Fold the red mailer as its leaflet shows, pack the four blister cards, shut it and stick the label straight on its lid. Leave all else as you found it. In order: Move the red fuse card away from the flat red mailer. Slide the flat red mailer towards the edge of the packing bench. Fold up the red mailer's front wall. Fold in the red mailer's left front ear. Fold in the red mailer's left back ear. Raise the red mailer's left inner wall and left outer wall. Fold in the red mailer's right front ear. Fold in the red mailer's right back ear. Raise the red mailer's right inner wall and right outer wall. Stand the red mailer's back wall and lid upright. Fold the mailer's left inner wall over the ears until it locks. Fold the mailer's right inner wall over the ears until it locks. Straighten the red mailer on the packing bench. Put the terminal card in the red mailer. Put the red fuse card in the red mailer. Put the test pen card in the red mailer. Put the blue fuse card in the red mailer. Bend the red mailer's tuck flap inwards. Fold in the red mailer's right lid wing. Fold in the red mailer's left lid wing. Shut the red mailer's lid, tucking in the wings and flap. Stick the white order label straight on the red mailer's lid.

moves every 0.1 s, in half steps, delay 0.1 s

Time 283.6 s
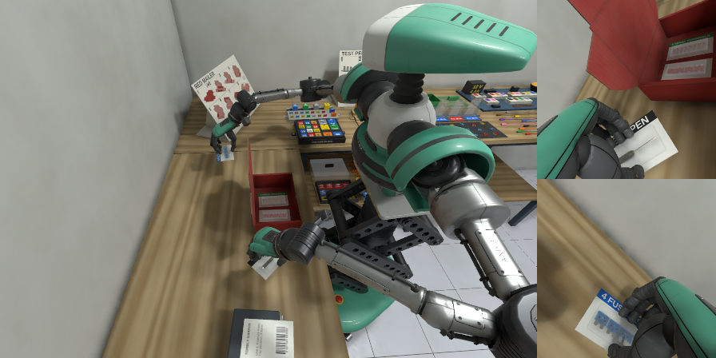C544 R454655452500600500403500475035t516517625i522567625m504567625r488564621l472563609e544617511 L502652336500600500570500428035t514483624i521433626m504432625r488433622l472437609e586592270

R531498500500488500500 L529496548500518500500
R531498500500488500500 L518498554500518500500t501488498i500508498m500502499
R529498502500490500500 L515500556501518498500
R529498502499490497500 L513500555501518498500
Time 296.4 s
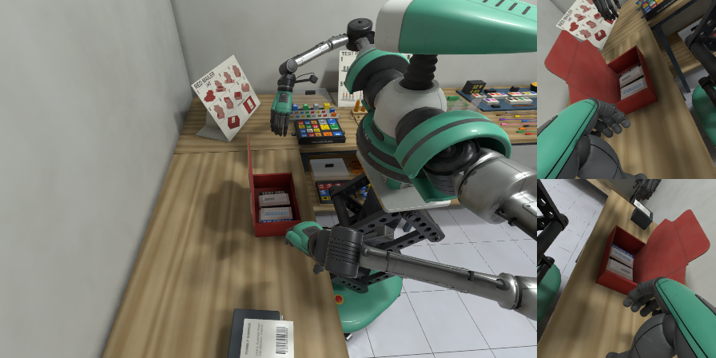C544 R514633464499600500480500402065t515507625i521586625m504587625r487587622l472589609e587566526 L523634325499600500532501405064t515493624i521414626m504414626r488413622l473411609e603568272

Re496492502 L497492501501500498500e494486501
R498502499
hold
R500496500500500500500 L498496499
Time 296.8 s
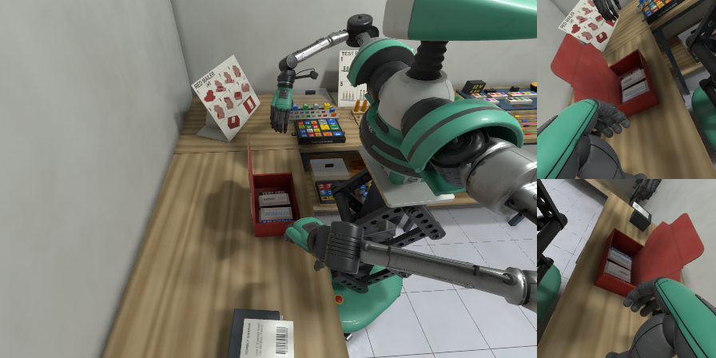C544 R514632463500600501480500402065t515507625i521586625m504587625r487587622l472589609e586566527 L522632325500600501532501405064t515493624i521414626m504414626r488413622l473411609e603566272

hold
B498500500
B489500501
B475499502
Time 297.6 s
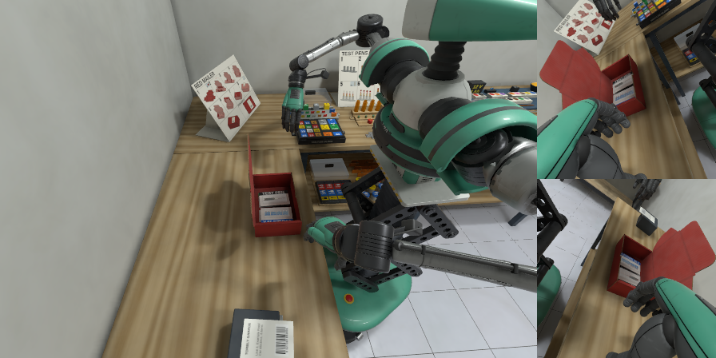C544 R532632464500600501481501402065t515507625i521586625m504587625r487587622l472589609e607566528 L541632326500600501533501405064t515493624i521414626m504414626r488413622l473411609e626566274

B448499504
B457499503
B470499502
B484499501
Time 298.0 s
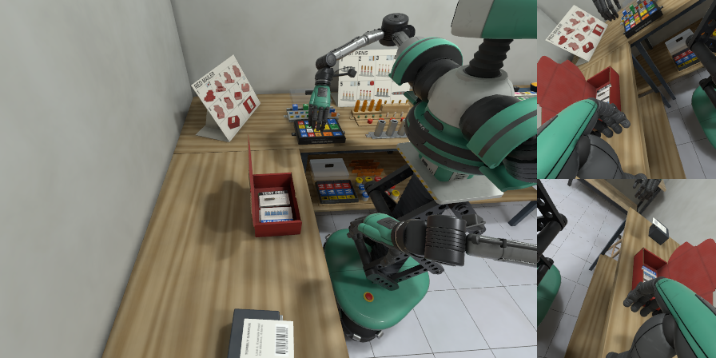C544 R553631466499600500482500402065t515507625i521586625m504587625r487587622l472589609e625566530 L565631327500600501534501406064t515493624i521414626m504414626r488413622l473411609e646566276

hold
hold
hold
hold
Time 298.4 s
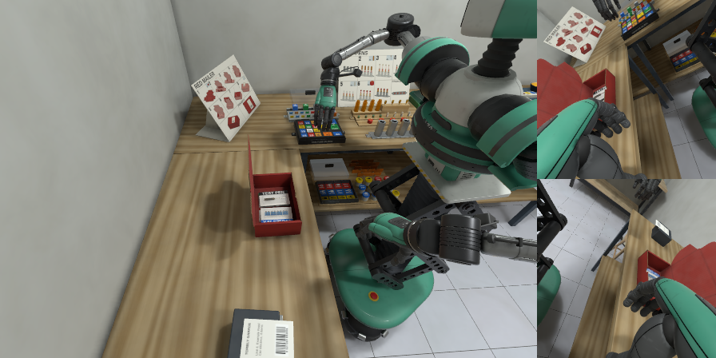C544 R554632466500600500482501402065t515507625i521586625m504587625r487587622l472589609e626566530 L565632327500600501534500406064t515493624i521414626m504414626r488413622l473411609e647566276

hold
hold
hold
hold
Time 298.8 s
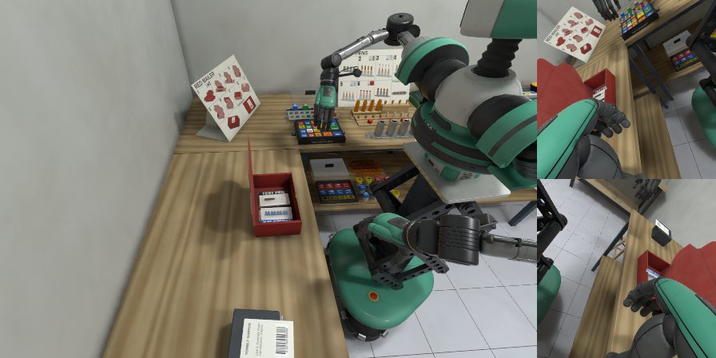C544 R555632466500600500482500402065t515507625i521586625m504587625r487587622l472589609e626566530 L566632327500600501534501406064t515493624i521414626m504414626r488413622l473411609e647566276

hold
hold
Lt507497501i500495499m500498500
Lt532480499i501479496m500486501r500494500l499499499
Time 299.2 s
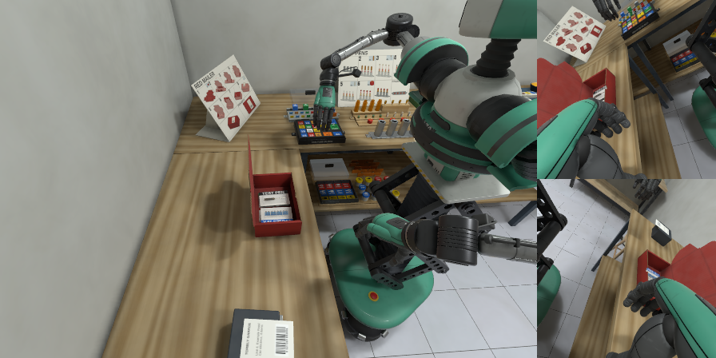C544 R555632466500600501482501402065t515507625i521586625m504587625r487587622l472589609e626566530 L566632327500600501534500406064t515493624i521414626m504414626r488413622l473411609e647566276

Lt552455486i503464488m500469500r499481498l497491497
Lt548434467i505456478m501452489r497459489l491477488
Lt517426455i504467479m501449477r496454480l490473483
Lt488442460i503480484m501466478r496464479l491477482
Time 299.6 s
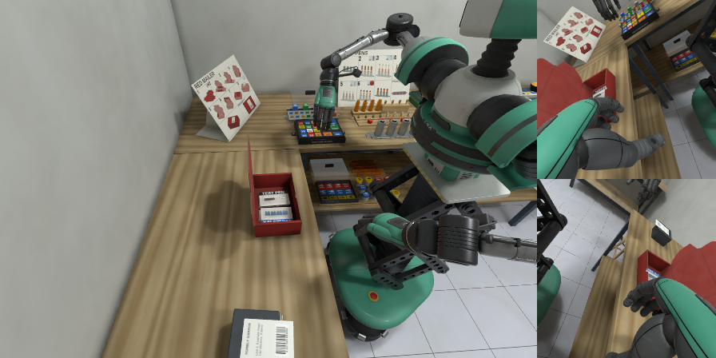C544 R555632466500600501482501402065t515507625i521586625m504587625r487587622l472589609e626566530 L566632327500600501534500406054t573441604i525371610m504373622r486382617l467397603e647566276

Lt484470479i501491491l495484483
Lt491491495i501495495m500495494r499493494l497491490
Lt494497500r500498497
Rt507503501i501505500m500501500 Li500499499r500499499
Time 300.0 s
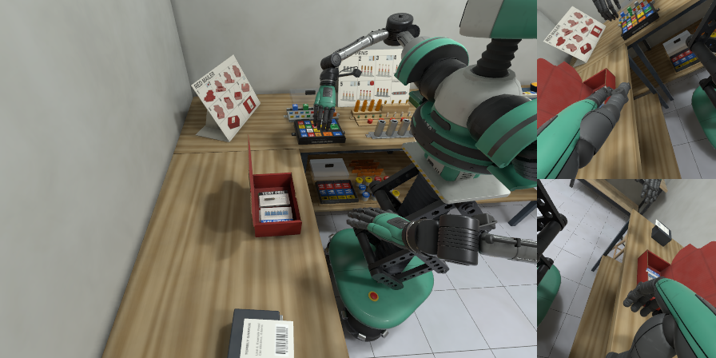C544 R555632466500600501482500402065t515507625i521586625m504587625r487587622l472589609e626566530 L566632327500600501534500406031t560398575i527357597m505347603r483355598l461380589e647566276

Rt534522498i502519497m500511501r500505500l500501500 Lt496498499r500498498
Rt553546484i504539487m500535497r499517498l497508497 Lr499498497
Rt548567466i504543479m500555484r497539491l492520489
Rt514573454i504535477m500547481r496545483l490527482
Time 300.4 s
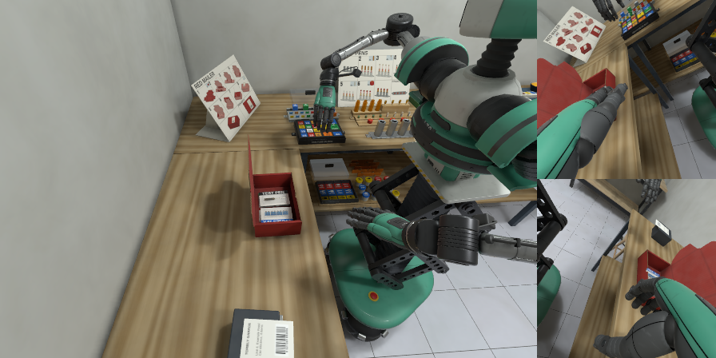C544 R555632466500600501482500402062t559537618i523615618m504611626r487598621l471593608e626566530 L566632327500600501534500406029t555396574i527357597m505347602r482355597l461380589e647566276

Rt489555463m500527483r497533483l491524481
Rt482529481i502510491m500513489l495513488 Lr500500501
Rt490509494r499508492l498506493
Rt494504499i500502498m500504496r499507493l499503496
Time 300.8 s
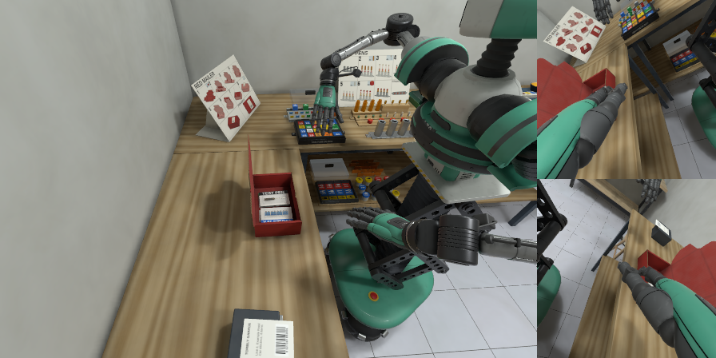C544 R555632466500600501482500402031t560601575i527643598m504651604r483639604l461620588e626566530 L566632327500600501534500406029t555396574i527357597m505347602r482354597l461380589e647566276

R484494488496510502500 L488514509503496502500r501500500
R458486469490524505500t497501500 L467534519508490505500r500499499
R442480457485532505500t498501500 L452548524511488505500
R437478454485534505500t498501500 L451552526513486506500
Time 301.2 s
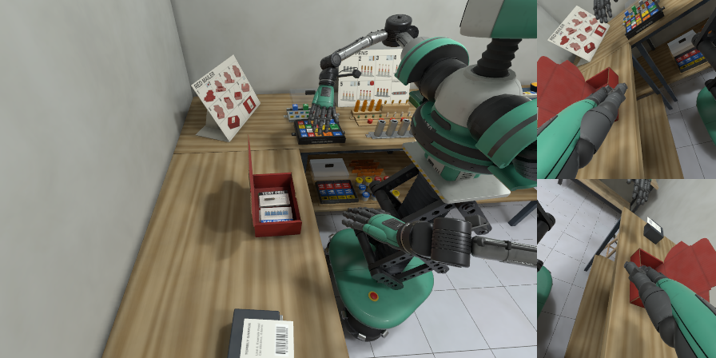C544 R549630462497600496471495404031t557603575i527644597m504653602r482645597l460623585e622569531 L561636330498600505538505408029t555396574i527357597m505347602r482354597l461380589e642571275

R437478454484534507500t500501500 L451552526512486507500r500501501
R440478453485534509500 L453552527512486507500
R441478454486534508500 L455554526512484507500
R441478454484534507500t499501500 L457556520514484508500
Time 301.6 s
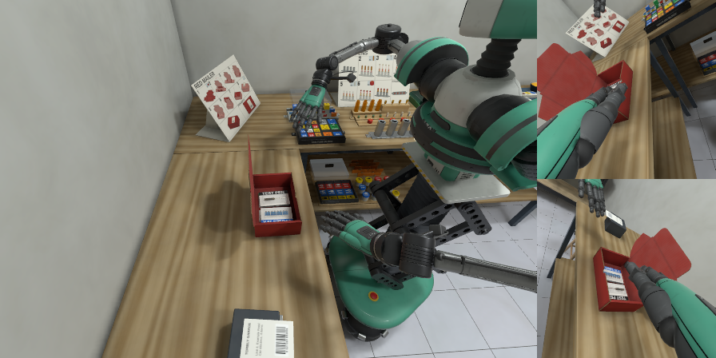C544 R535625451491599487448484416031t557603574i527644597m504653602r482645597l460623585e614578530 L550648336493599514547515413029t555396574i527357597m505347602r482355598l461380589e634581275

R440478453483536508500 L460558511514484508500
R439478450485536509500t500501500 L467564503515482510500
R441478451486534508500 L465562507513484510500
R441478451486534508500 L460556515507490507500
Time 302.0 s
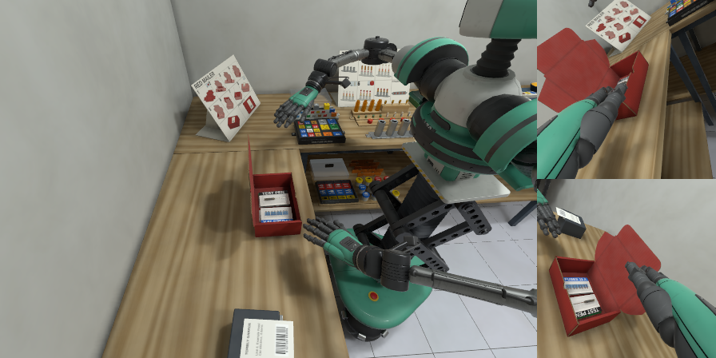C544 R521621440481596479429472435030t557604574i527644597m504653602r482645597l460623585e604590526 L542661339485596523556527422029t555396574i527357597m505347602r482355597l461380589e629591276

R445478437487530506500t495502500 L458542526505494503500
R454476415491520506500t494502501 L458528530
R462482413495512504500t498501500 L462516531
R471490430 L470508529
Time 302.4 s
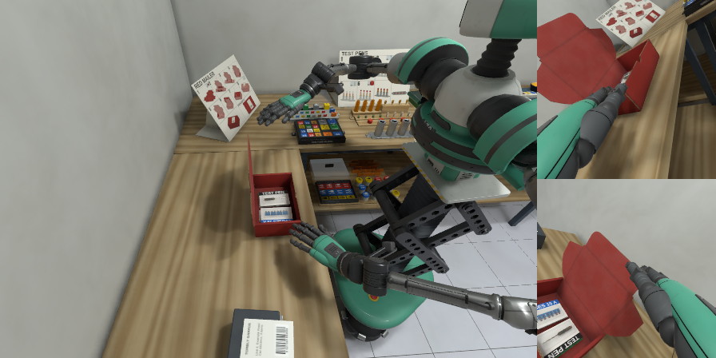C544 R510616425474593475420465451029t553605574i527644597m504653602r482645597l460623585e587603514 L532670345482595525559531425029t555396574i527357597m505347602r482355597l461380589e621601280

R474494444 L475500529
R475494449 L477498530
R473496453 L477500530
R469500452e462504455 L475500529e468508513
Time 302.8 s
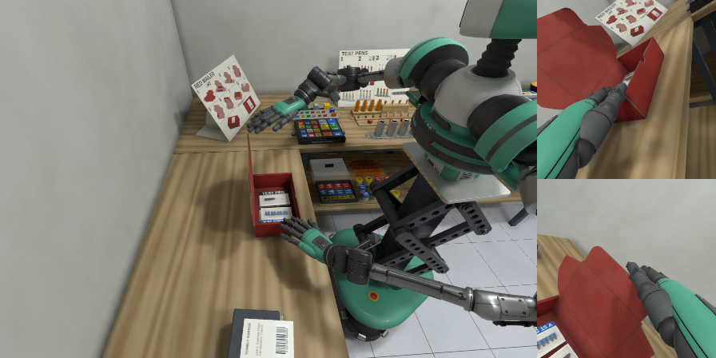C544 R504615412473593476419465453029t555604574i527644597m504653602r482645597l460623585e577607503 L526670351482595525559531425029t555396574i527357597m505347602r482355597l461380589e615604283

R466500453 L473502528
R466498453 L473500528
R476504466 L482508522
R490512486 L494520510
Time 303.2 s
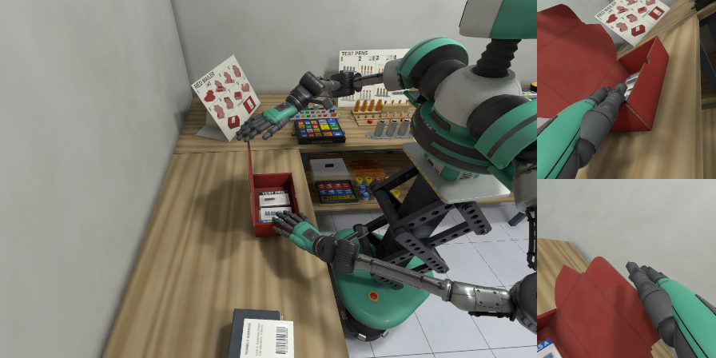C544 R497615402473593476419465452029t555604574i527644597m504653602r482645597l460623585e570607494 L520671357482595525559531425029t555396574i527357597m505347602r482355597l461380589e609606286

R498516499 L502528501
R502516501 L502524501
R502514501 L503524499
R498510499 L503526499t500500501r500504505
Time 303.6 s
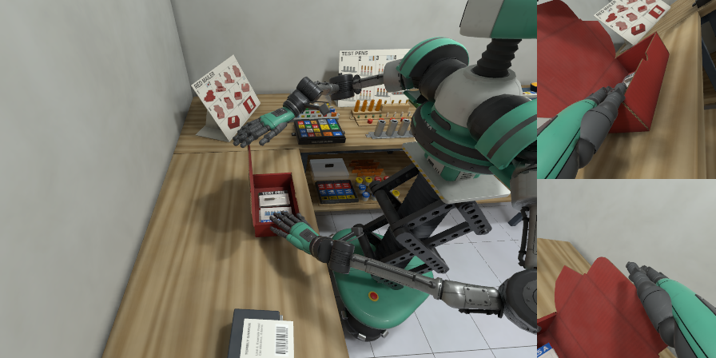C544 R496618402473593476420464453029t555604574i527644597m504653602r482645597l460623585e571609494 L520674358480594526558533426028t555395573i527357597m505347602r482351593l461380589e609609287

Lt500501502r500506507
L504522498t501502503
R497502501 Lr500507508
Lt501502504r500506507
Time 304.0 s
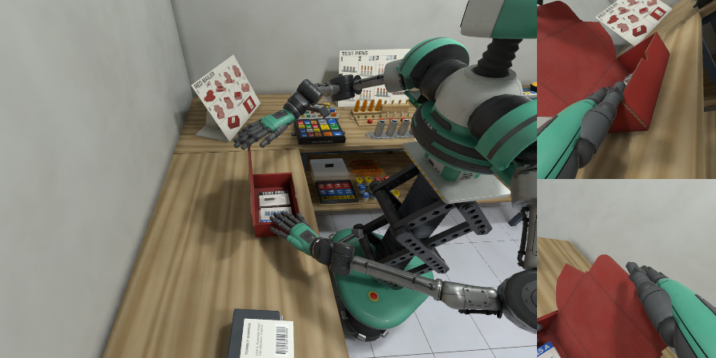C544 R496619401473593476420464453029t555604574i527644597m504653602r482645597l460623585e571609494 L520675358479594528558534426028t555394571i527357597m505347602r482351592l461380589e610610287

hold
Lt501503505
Lt501503505r500506507
R496502500 Lt500503505r500506508
Lt501504506r500507508
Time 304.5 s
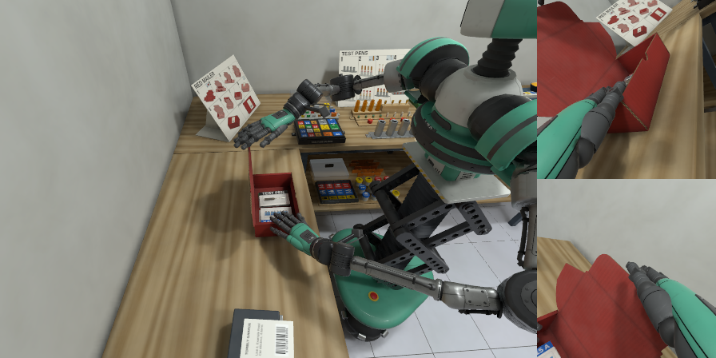C544 R496619402473593476420464453029t555604574i527644597m504653602r482645597l460623585e571609494 L520675358479594528558535426028t556395572i527357597m505347602r482352593l461380589e610610287

Lr500508509
R497500498 Lt500503506r500509511
Lt500504506
Lr500509510
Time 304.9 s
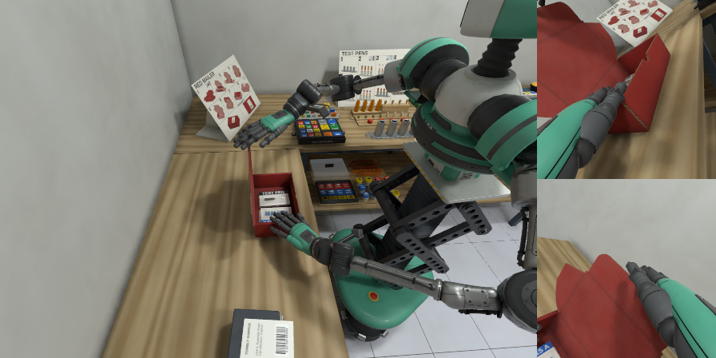C544 R496619401473593476420464453029t555604574i527644597m504653602r482645597l460623585e571609494 L520674358479594528558535427029t556395573i527357597m505347602r482353594l461380588e610610287

Lt498503506e502514508
Lt499503506e510532514
L505526496t500504506r501510510e517542518
Lt501504505e517546522
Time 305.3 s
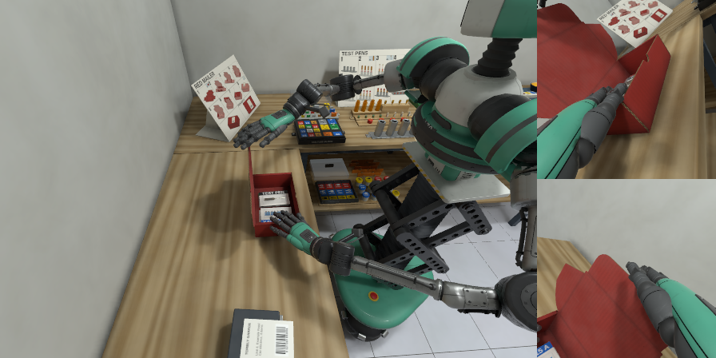C544 R496619401473593476420464453029t555604574i527644597m504653602r482645597l460623585e571609494 L519674358479594528558535426029t555396574i527357597m505347602r482355597l461379588e613616289

Lt500504506r501509510e519546526
Le520548532
L507528497t501503505e520552536
Le519554542
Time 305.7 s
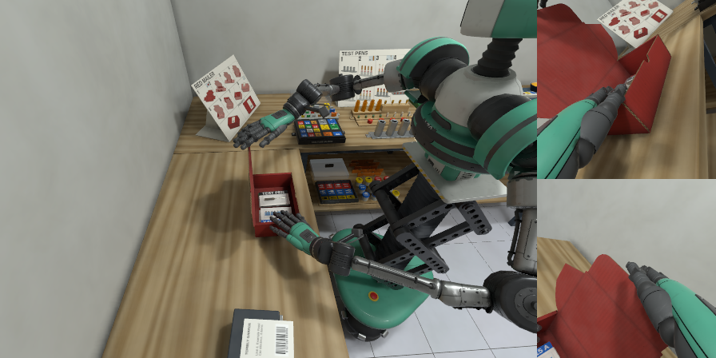C544 R496619401473593476420464453029t555604574i527644597m504653602r482645597l460623585e571609494 L519674358479593529558536427029t555396575i527357597m505347602r482355597l461379588e618626295

Lr500509509e519554549
Lt502504505r501509509e517552556
Lt503504504e514550561
Lt503505505r501509509e510548567
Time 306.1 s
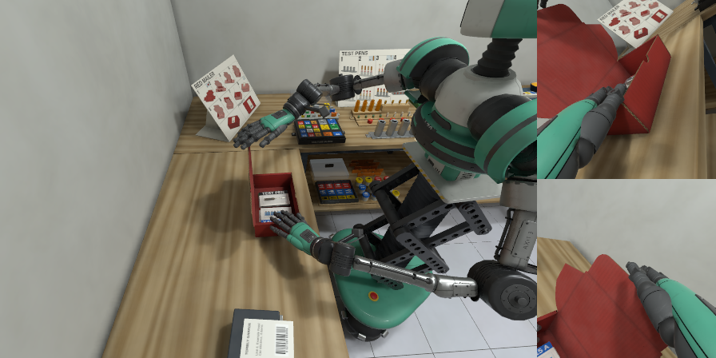C544 R496619401473593476420464453029t555604574i527644597m504653602r482645597l460623585e571609494 L519674358478593528558536427029t554396574i527357597m505347602r482355597l461379588e622637307

L506528499e508544574
Lt503505504r501509510e504532559
Lt504504504
L507528497491502492500t506505504
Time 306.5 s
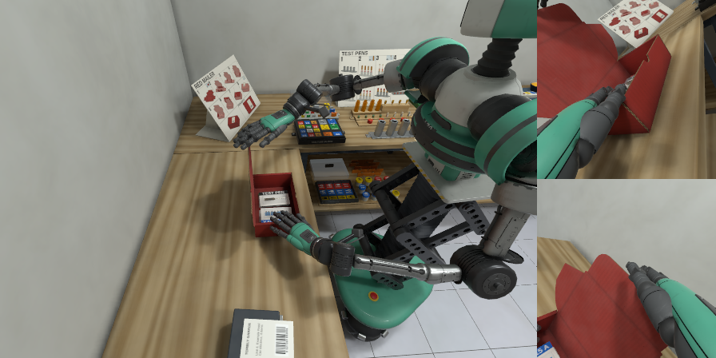C544 R496619401473593476420464453029t555604574i527644597m504653602r482645597l460623585e571609494 L519674358478593528558536427030t554396574i527357597m505347602r483354596l461379588e624644318

Lt507505504r500510510l499498497
Lt505504504
Lt506504504
Re503514492 Lt504504504r500511511l500498497
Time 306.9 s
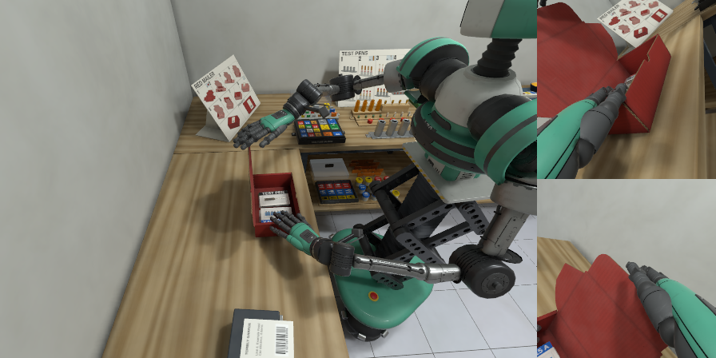C544 R496619401473593476420464453029t555604574i527644597m504653602r482645597l460623585e571609494 L519674358479594528558535427029t556396574i527357597m505347602r483355596l460379588e623644318

Re508536479 Lt502504505
R497502501e513548468 Lt503505505
Re514550462 Lt503504504
R496502500e514544462 Lt502504504r500511511
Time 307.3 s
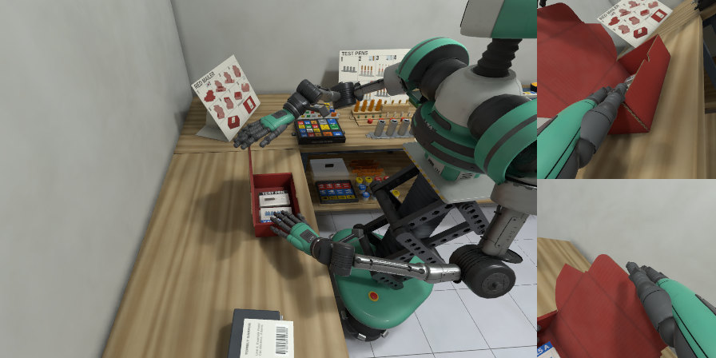C544 R496619401473593475420464452029t555604574i527644597m504653602r482645597l460623585e574618488 L519674358479594528558535426030t556396574i527357597m505347602r482355597l461379588e624643318

R496504500e508528476 L506528499
hold
Lt505504504
Lr500511512
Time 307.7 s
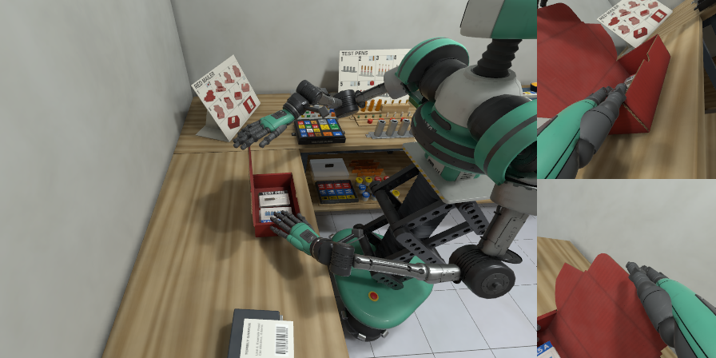C544 R496619401473593476420464452029t555604574i527644597m504653602r482645597l460623585e575622485 L519674358479594528558535426030t556396574i527357597m505347602r482355597l461379588e623644318

Lt504504504
R496504500 L506526499t501504505
R491512499 L506520499r500511512
R494522499 L506514499
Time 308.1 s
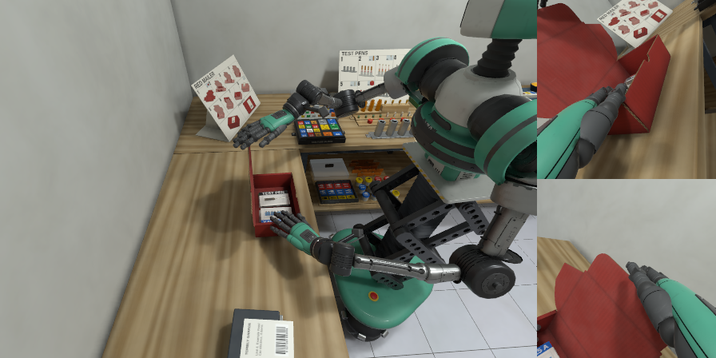C544 R495620401473593476420464452029t555604574i527644597m504653602r482645597l460623585e575622485 L519674358479594528558535426030t555397575i527357597m505347602r482354597l461379588e624644318

R513520498501500503500 Lt504503503r501510510
R531516500499500509500 Lt504503502r501511511
R538516503498500511500 L507518497t502502502r501510510
R537522504499500513500 Lt502502501r501511510
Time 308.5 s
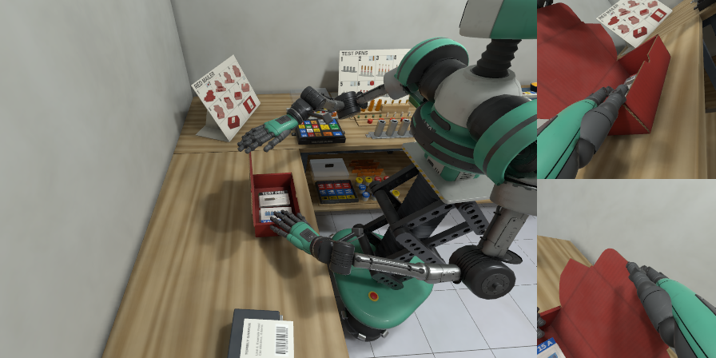C544 R501624402468591475422460453030t555604574i527644596m504653602r482645597l460623585e580626488 L519673358479594527558534426031t555397577i527357597m505347602r482356598l461379588e623644317

R534528502499500516500 Lt502501501
R529534502500500519500 L504518498r502510509
R525542501500500519500r500499501l500501500 Lt503501500
R518550502500500519500r500499501 Lr502508508
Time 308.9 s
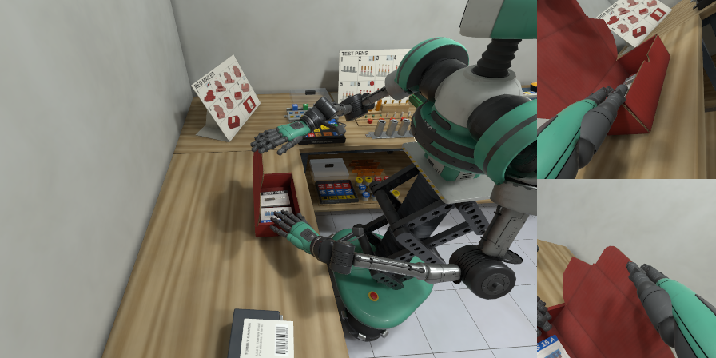C544 R507629402454585474429447453031t555604574i527647592m504654601r482646596l460624583e590631493 L520673358479594527558534426030t555397576i527357597m505347602r482357599l461379588e623643317

R509558501500500519500i500496505l500499502
R500566500500500514500i500495506l500498503 Lt503501500
R496574500502502508500r500498502l500497504 Lr502509509
R488580500502502504500i500494508m501498503l500496506 Lt503501500
